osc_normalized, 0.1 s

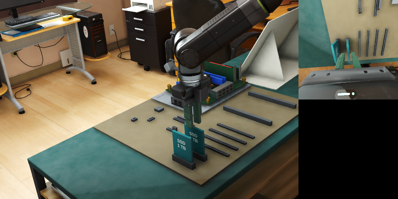R 432 254 127, 0 0 -100, -1 -100 0, 22. Base. Camera -230 970 670, 69 -58 -43, -68 -73 -10

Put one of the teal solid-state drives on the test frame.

[0.000, 0.000, -0.048, 0.000, 0.000, 0.000, 0.60, 0.000, 0.000, 0.000]
